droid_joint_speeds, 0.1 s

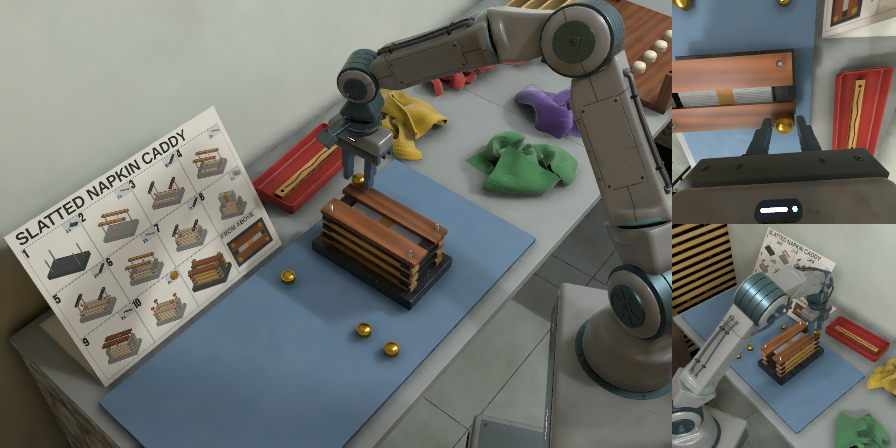R joints 50 37 38 92 -25 59 -72, 557 -224 144, 1 1 -100, 92 -40 0, 35. Torso joints 502. Base. Camera 350 760 1091, 17 -66 -73, -97 -24 0

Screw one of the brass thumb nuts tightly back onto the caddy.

[0.22, 0.15, 0.42, -0.03, -0.35, 0.16, -1.79, 0.68, 0.000, 0.000, 0.000, 0.00]
